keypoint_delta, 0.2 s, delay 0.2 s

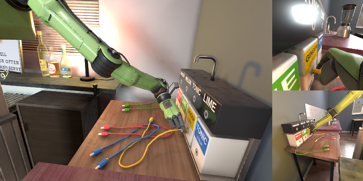R 216 341 496, 51 83 -21, -12 -17 -98, 1, tips 13 38 122, 15 65 125, 6 45 63, -10 43 56. Base. Camera 393, 2 34 94, 100 -5 0

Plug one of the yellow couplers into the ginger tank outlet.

R501498500500499496501500505t506529485i508462481m500500500r500500500 B500500500
